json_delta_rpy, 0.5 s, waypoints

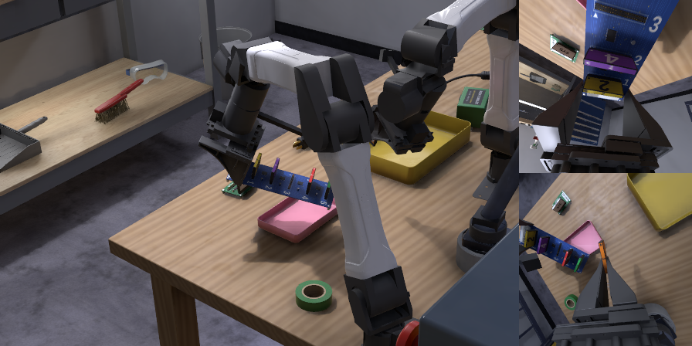R 243 -54 178, 47 -11 -88, -52 -84 -17, 5. L 442 86 122, 41 3 -91, -30 95 -11, 69. Camera -345 1252 923, 47 -73 -50, -85 -52 -5

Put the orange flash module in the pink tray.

{"right": {"position": {"x": 32.3, "y": 13.1, "z": -14.5}, "rotation": {"roll": -1.2, "pitch": 5.0, "yaw": 5.7}, "grip": 0.00}, "left": {"position": {"x": 46.9, "y": 41.2, "z": -23.4}, "rotation": {"roll": 3.5, "pitch": 6.9, "yaw": -31.6}, "grip": 0.79}}
